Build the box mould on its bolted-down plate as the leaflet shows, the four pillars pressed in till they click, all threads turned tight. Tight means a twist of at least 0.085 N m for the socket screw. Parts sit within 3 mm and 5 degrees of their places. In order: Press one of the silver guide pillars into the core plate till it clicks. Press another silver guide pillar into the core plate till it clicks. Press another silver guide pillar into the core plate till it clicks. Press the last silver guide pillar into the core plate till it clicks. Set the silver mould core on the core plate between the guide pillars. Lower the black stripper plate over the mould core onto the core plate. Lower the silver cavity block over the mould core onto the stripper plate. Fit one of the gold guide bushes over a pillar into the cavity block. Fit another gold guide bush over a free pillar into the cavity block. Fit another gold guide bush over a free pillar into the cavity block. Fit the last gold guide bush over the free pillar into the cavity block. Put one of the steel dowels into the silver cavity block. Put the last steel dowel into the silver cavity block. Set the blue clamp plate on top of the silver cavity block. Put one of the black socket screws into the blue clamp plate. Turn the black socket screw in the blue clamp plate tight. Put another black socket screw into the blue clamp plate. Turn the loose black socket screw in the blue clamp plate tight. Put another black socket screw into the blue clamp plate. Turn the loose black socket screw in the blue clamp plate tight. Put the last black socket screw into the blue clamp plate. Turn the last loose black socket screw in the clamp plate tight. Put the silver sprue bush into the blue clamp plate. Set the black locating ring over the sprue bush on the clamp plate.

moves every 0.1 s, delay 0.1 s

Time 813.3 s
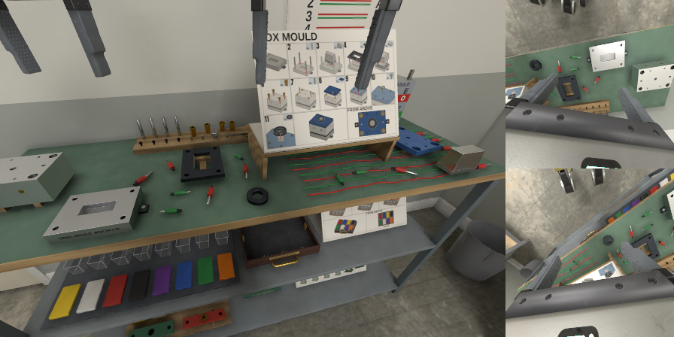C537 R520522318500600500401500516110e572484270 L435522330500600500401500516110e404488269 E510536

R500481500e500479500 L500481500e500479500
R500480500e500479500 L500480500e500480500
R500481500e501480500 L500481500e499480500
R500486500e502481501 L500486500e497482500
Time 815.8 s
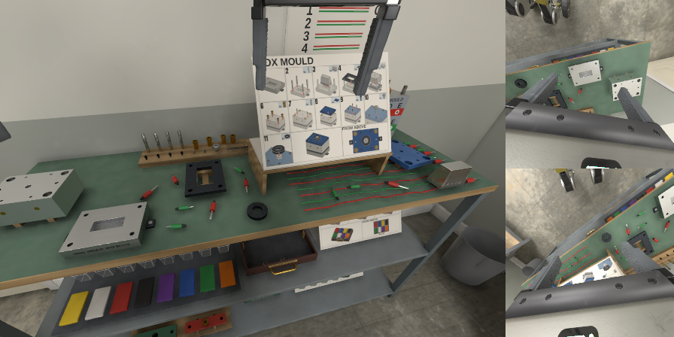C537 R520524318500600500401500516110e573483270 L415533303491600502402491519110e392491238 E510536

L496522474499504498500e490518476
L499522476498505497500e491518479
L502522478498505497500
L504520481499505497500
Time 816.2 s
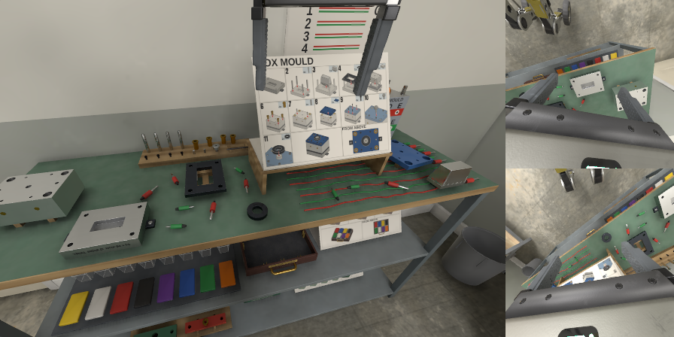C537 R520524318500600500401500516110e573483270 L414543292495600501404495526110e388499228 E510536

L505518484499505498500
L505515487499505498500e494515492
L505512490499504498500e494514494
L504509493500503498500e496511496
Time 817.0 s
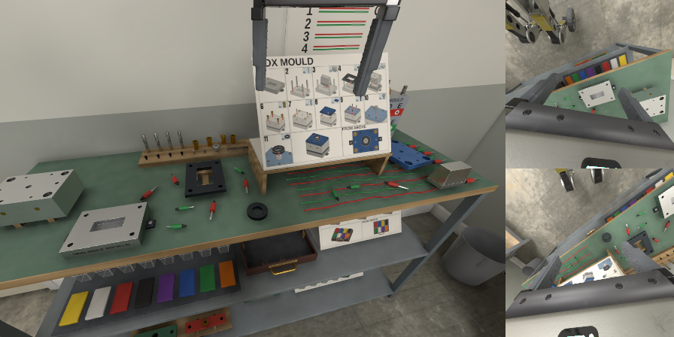C537 R520524318500600500401500516110e573483270 L417552284500600500406500535110e385509220 E510536

hold
hold
L500501500500500499500
L501502501500500498500
L502504502500501496500e495510503
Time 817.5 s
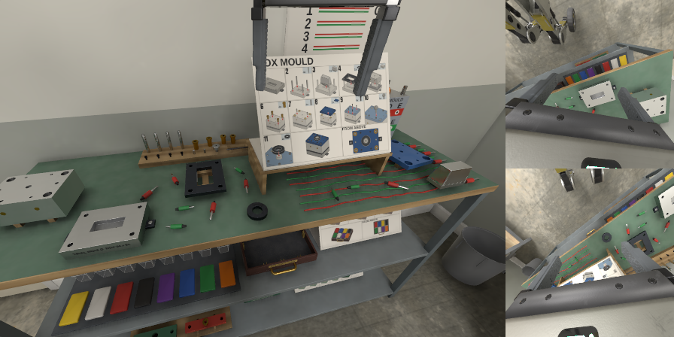C537 R520524318500600500401500516110e573483270 L417553284501600500406501535110e384509220 E510536

L503506504501501495500e492516505
L505508506501501493500e492518507
L507509507501502492500e491522509
L510510509501504490500e491524512
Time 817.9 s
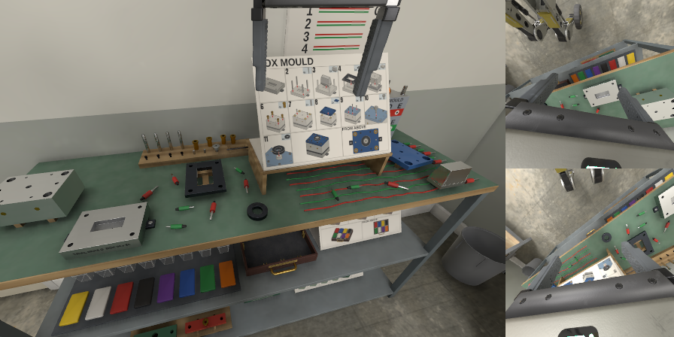C537 R520524318500600500401500516110e573483270 L419555286510600501407508537110e382515222 E510536

L512511511501505490500e491525516
L515512513500505490500e490528520
L518512514500507490500e492527524
L522511515501508491500e494525527
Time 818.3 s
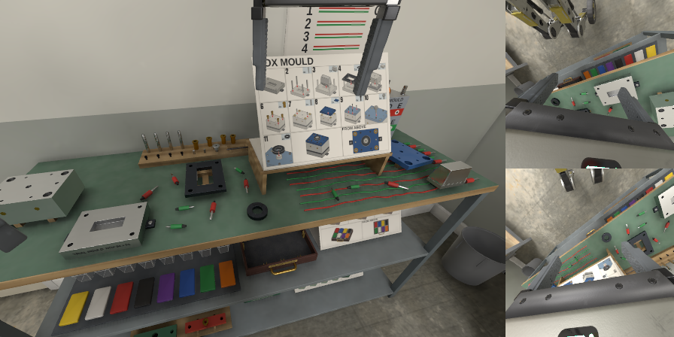C537 R520524318500600500401500516110e573483270 L425560291524597501413522543110e378526229 E510536

L525509515501510493500e496522532
L526507515501511494500e499517537
L527506515500511496500e501512538
L528504515501512498500e503505539
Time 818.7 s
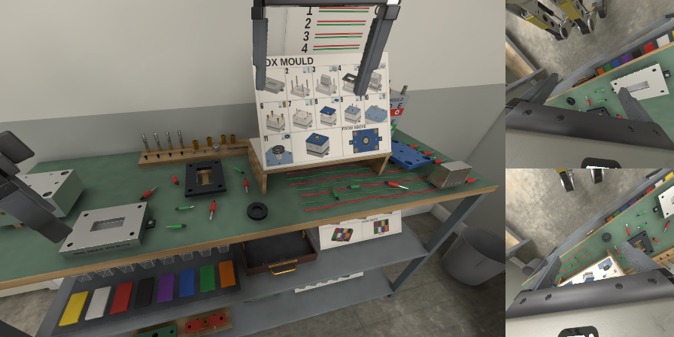C537 R520524318500600500401500516110e573483270 L435564297534594497423530556110e376535242 E510536

L527503514501512500500
L525501513502512503500e510496537
Re501498501 L522500511502511505500e510489535
L519499510503510506500e512484530
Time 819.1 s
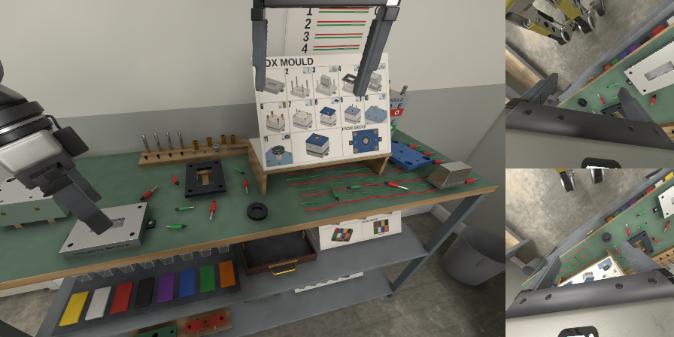C537 R520524318500600500401500516110e573483270 L446566303531595493434527570110e378537259 E510536

L516498511503509508500e513479528
L512498510503508510500e513476524
L508498508504506510500e513476518
L505497507504504509500e512477513
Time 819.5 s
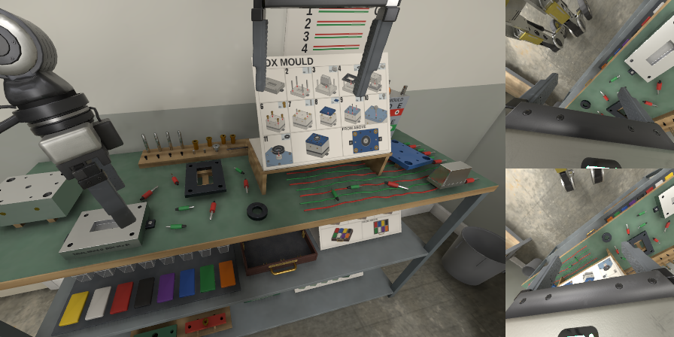C537 R520524318500600500401500516110e573483270 L452565307520598493440518578110e383528271 E510536

L502497507504503509500e511477509
L500497507503502508500e510480507
L499497506503502507500e508484505
L498497505502501506500e506487503
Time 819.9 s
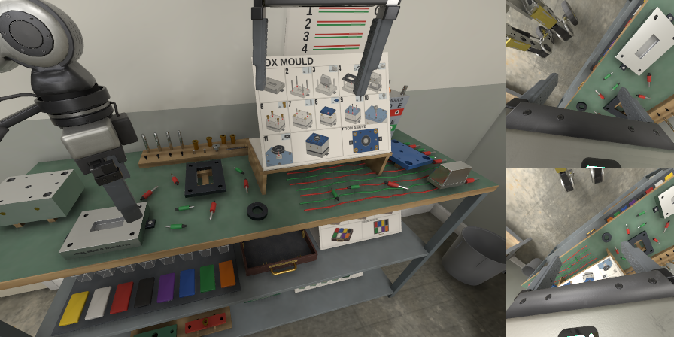C537 R520524318500600500401500516110e573483270 L453563311507600497442506581110e388518276 E510536

L499497504502500504500e505489501
L499499502501500502500
hold
L500500500
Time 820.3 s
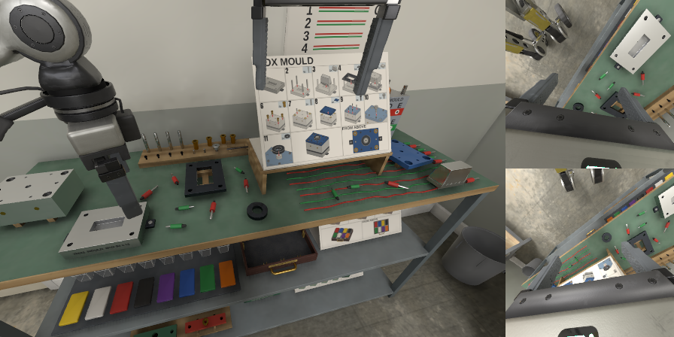C537 R520523318500600500401500516110e572483270 L452562312500600500443500582110e390514277 E510536

hold
hold
R514507503501503500460
R528514506502505499460
R539519508502507499460e529503493
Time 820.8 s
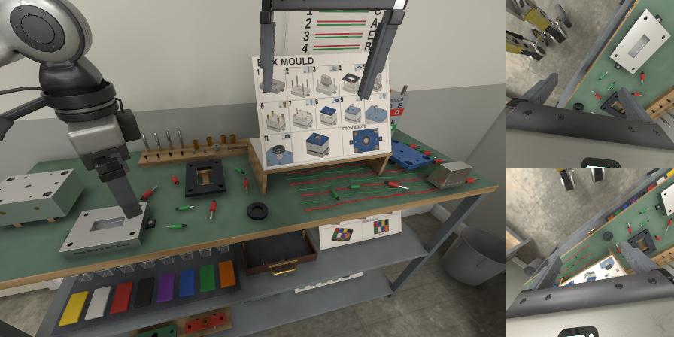C537 R524525319500600501402500519092e575483270 L452562312500600500443500582110e390514277 E510536

R543521509503508499460e530504491
R545522509503508499462e531507491
R546523509503508498500e529509492
R546522509503509498500e527510492
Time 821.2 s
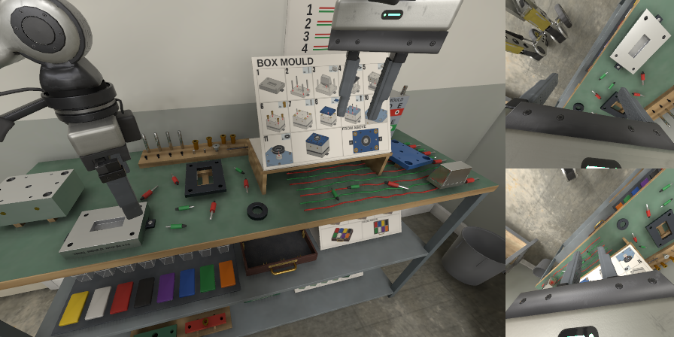C537 R542535323502600505404500529030e587485267 L452562312500600500443500582110e390514277 E510536

R545522509503509498500e526510492
R545522509503509499500e524511492
R545523509503508499500e522512492
R546522509503508498500e521513492
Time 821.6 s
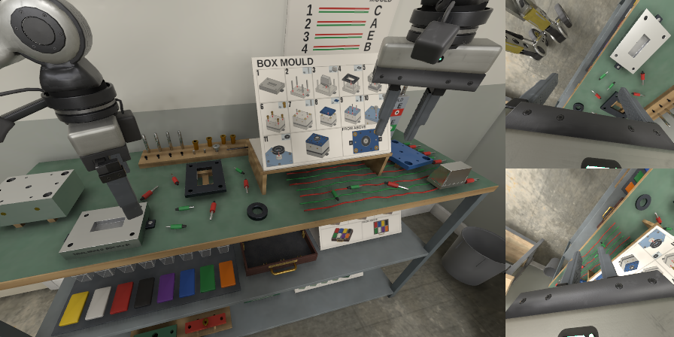C537 R562544328505599509409501542030e599490264 L452562312500600500443500582110e390514277 E510536

R546522509503508498500e523517494
R545522508503509498500e523521496
R545523509503509498500e521521496
R545522509503508499500e520523496
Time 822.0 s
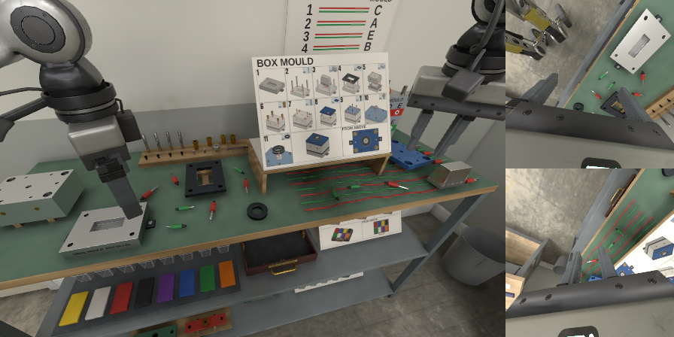C537 R581554332509599512415501553030e609497261 L452562312500600500443500582110e390514277 E510536

R545521509503508499500e517521496
R539518507502507498500e512516496
R530514506502506498500e509513498
R516508503e506509499
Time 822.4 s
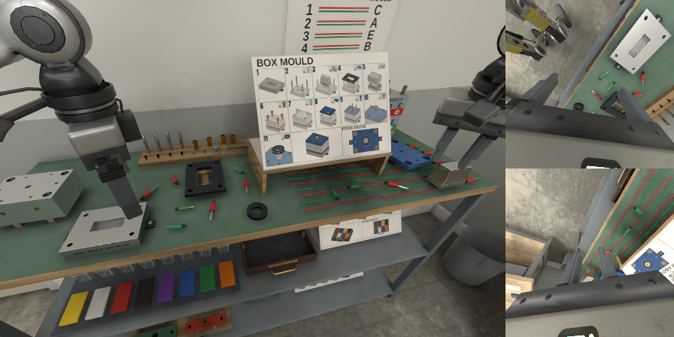C537 R599563335512598514421500562030e616506259 L452562312500600500443500582110e390514277 E510536

R505503501
hold
hold
hold
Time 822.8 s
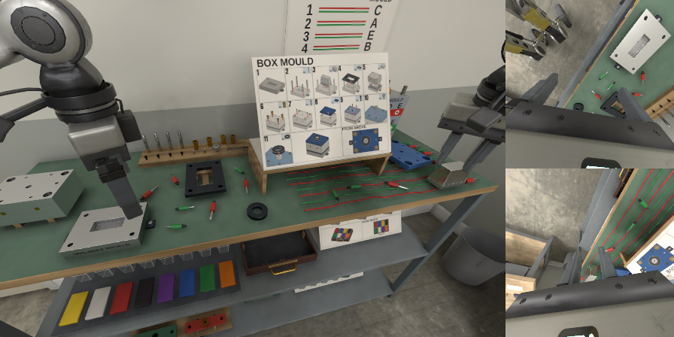C537 R602564336513598515423500563030e617508259 L452562312500600500443500582110e390514277 E510536

hold
B500500506
B499500516
B498500528
L499500500 B497500538
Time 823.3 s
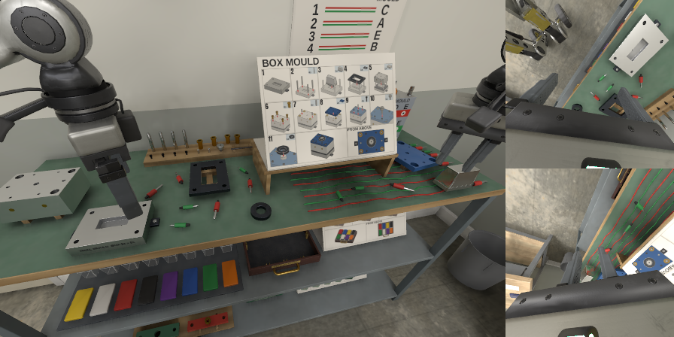C537 R601564336513598515423500563030e618508258 L452562312500600500443500582110e390514278 E510536

R499500501 B496500548
R499500501 L499500500 B495500557
B495500565
R499499500 L499500499 B494499571
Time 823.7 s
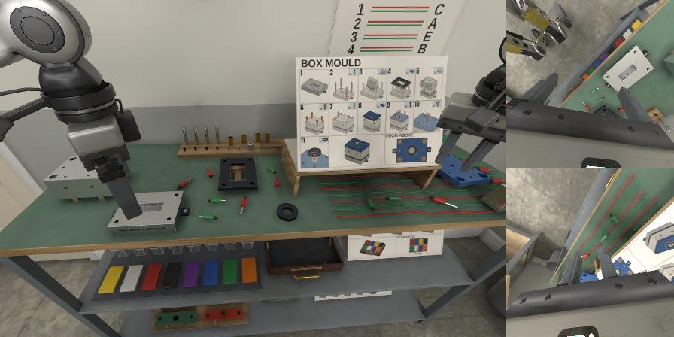C537 R601564336513598515423500563030e617508259 L452562312500600500443500582110e390514276 E510536

B494499576
B494500579
B494500580
B494499579
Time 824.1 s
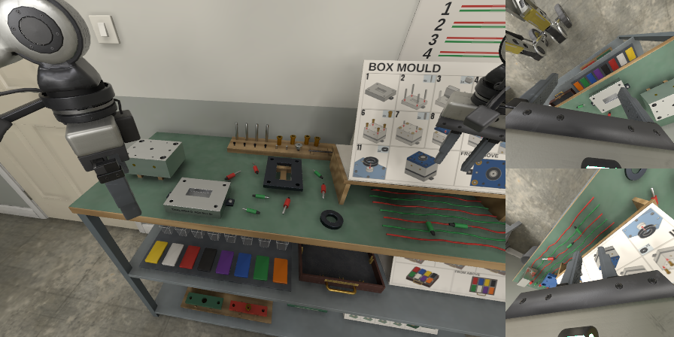C537 R601564337513598515423500563030e617508260 L452562312500600500443500582110e389514276 E510536

R500500500 B494499577
B494500574
B495500568
B495500561
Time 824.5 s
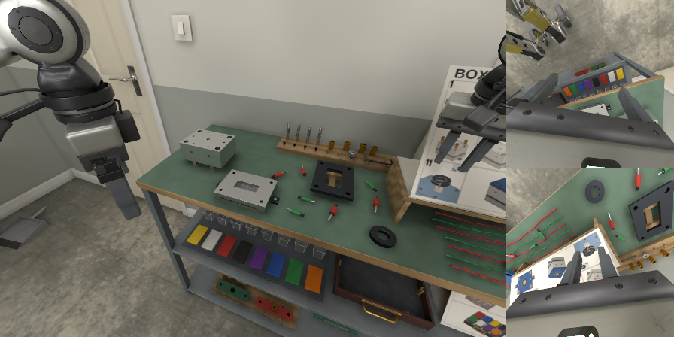C537 R601564337513598515423500563030e618508257 L452562312500600500443500582110e391514279 E510536

B496500553
R501500499 B496500544
B497500534
B498500522
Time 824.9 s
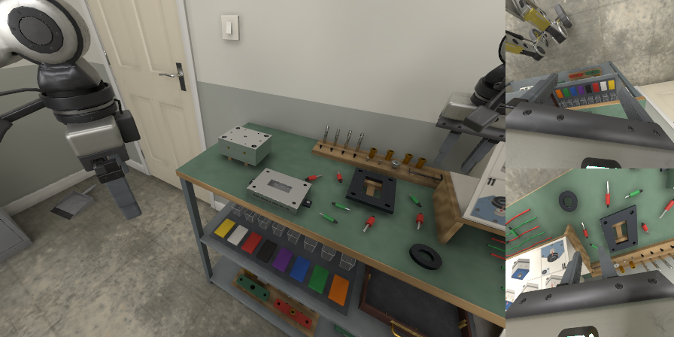C537 R601564336513598515423500563030e618508258 L452562312500600500443500582110e390514278 E510536

R501500499 L501500501 B500500511
R502501499 L502500501 B505500508
B515500518
R500501502 L500500501 B528500534
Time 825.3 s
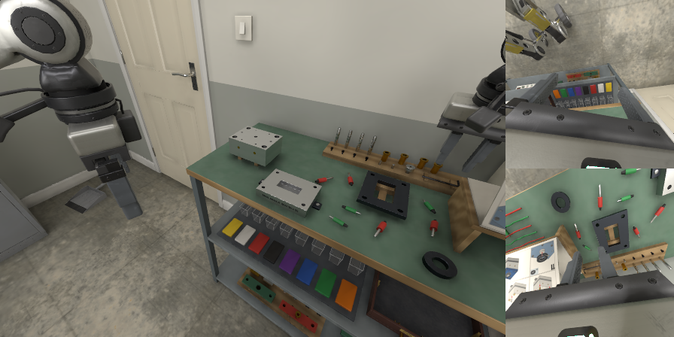C537 R602564336513598515423500563030e617508258 L452562312500600500443500582110e390514277 E510536

L498501502 B541502550
R498501503 B550503561
B556503568
B557503571
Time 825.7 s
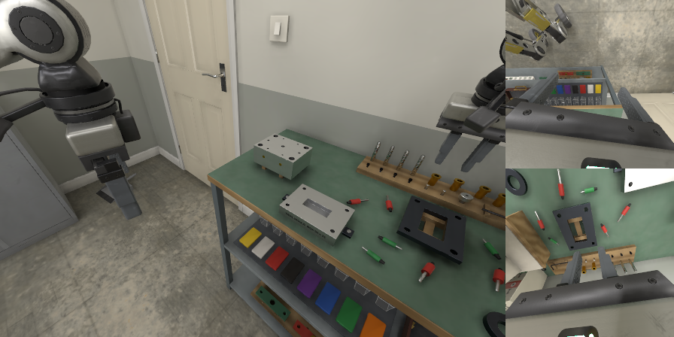C537 R601564336513598515423500563030e617508254 L452562312500600500443500582110e391514276 E510536

B555504569
B550504562
L499500499 B542502551
B530501537
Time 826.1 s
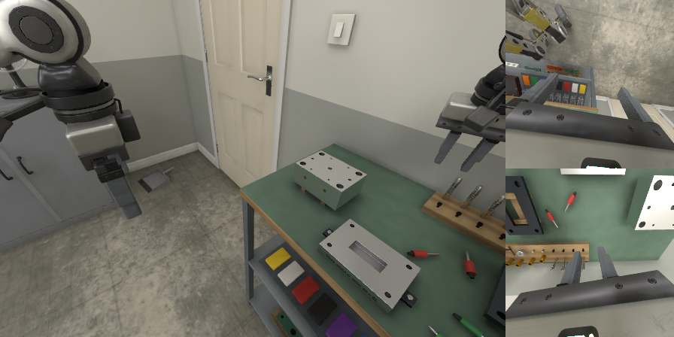C537 R601564336513598515423500563030e617508255 L452562312500600500443500582110e391514276 E510536

R501499498 L501499498 B517500521
R501499497 L501499498
L501499499
hold
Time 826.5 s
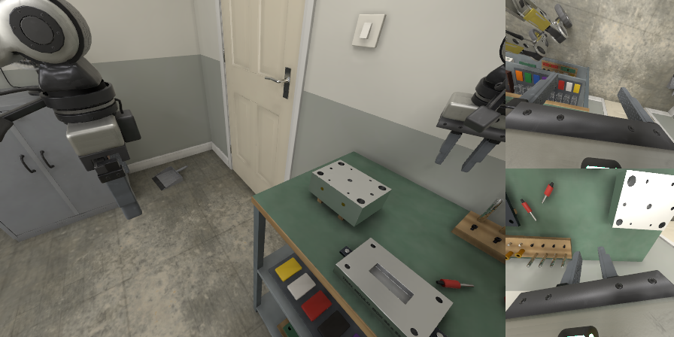C537 R601564336513598515423500563030e617508260 L452562312500600500443500582110e390514276 E510536

hold
R500500501
hold
hold
hold
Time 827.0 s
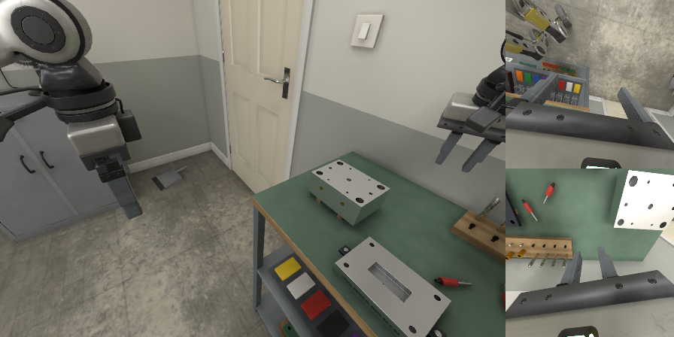C537 R601564336513598515423500563030e617508259 L452562312500600500443500582110e390514277 E510536

E494500
E472500
E440500
E406500
E381500
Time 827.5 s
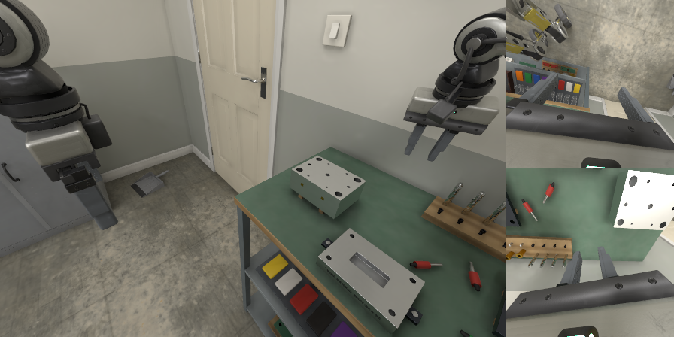C537 R585564349510598517414500552030e612508275 L441562304500600500432500573110e384514260 E502536

E369500
E374500
E394500
E428500
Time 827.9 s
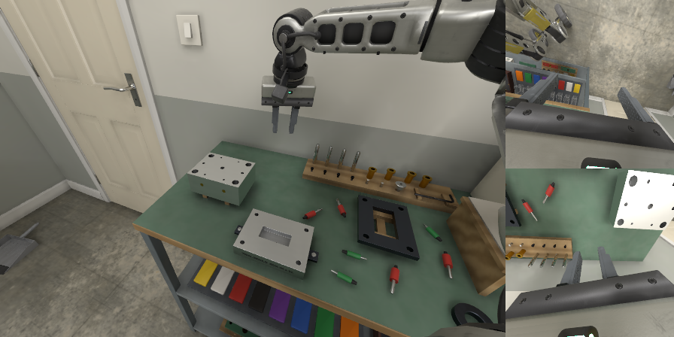C537 R512564373500598520400500501030e573508323 L412562261500600500404500528110e385514194 E471536

hold
hold
hold
hold
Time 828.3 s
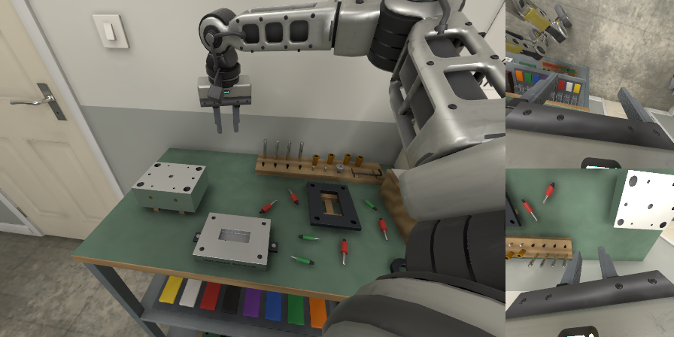C537 R486564372497598520402500482030e554508334 L407562243500600500400500509110e394514172 E461536

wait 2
R502501502
R509506513501503500500
R518512526502506500500
R525517536503507500500e510517505
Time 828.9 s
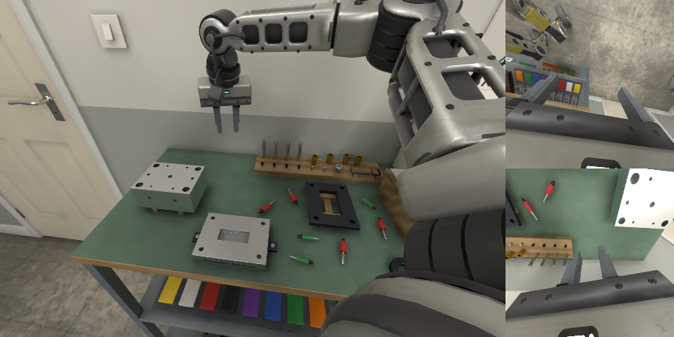C537 R487565374497598520401500483030e555509335 L407562243500600500400500509110e394514172 E460536

R529519541503508500500e509520506
R530520543503509500500e505517505
R530520543503509500500e501513504
R530520543504509500500
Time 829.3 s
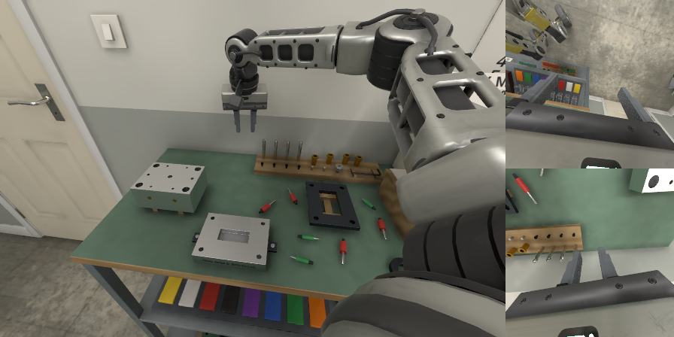C537 R498573391499597524400500495030e558516337 L407562243500600500400500509110e394514172 E460536

R529520541504509500500
R522520532503508500500
R514519522503506500500
R507512511502504500500
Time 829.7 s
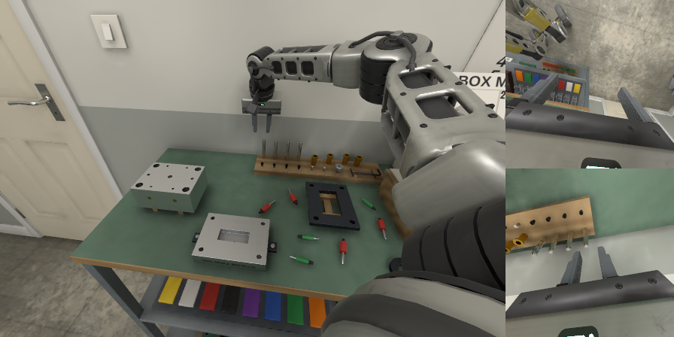C537 R509582408503596528400500508030e556522339 L407562243500600500400500509110e394514172 E460536

hold
hold
hold
hold
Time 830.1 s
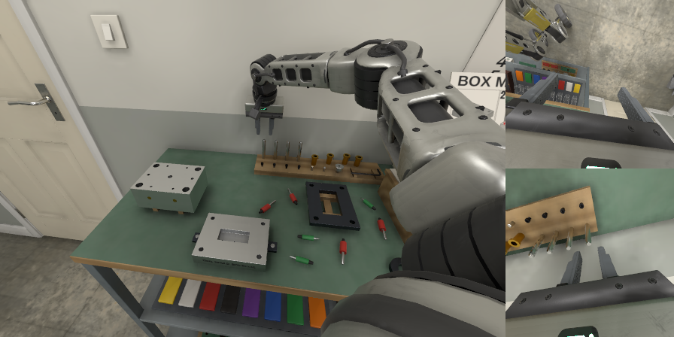C537 R511585411504596529401500512030e555524339 L407562243500600500400500509110e394514172 E460536

R499510501
R499519501500499500500
R499525501
R500525500
